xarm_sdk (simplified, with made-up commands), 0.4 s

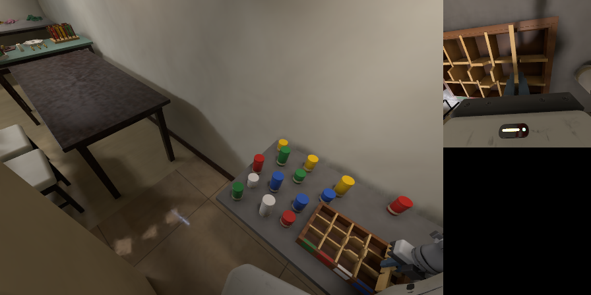R 370 -231 71, 6 17 -98, -31 -93 -18, 5. Base. Camera -3 184 773, 64 30 -71, 42 -91 0
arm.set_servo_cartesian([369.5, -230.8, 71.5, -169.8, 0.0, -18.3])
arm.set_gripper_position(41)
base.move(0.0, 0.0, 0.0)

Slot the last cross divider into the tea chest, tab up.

arm.set_servo_cartesian([369.3, -232.3, 64.2, -169.8, 0.0, -18.3])
arm.set_gripper_position(3)
